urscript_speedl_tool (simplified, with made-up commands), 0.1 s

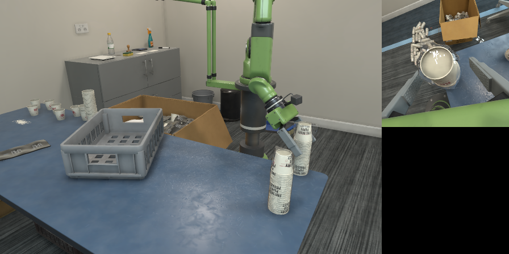R 334 396 798, 52 73 -44, -64 0 -77, 104. Camera 491, -1 38 93, 100 3 0

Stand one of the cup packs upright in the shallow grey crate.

speedl(in_tool([0.000, 0.000, 0.000, 0.00, 0.00, 0.00]), a=5)
rq_move(98)
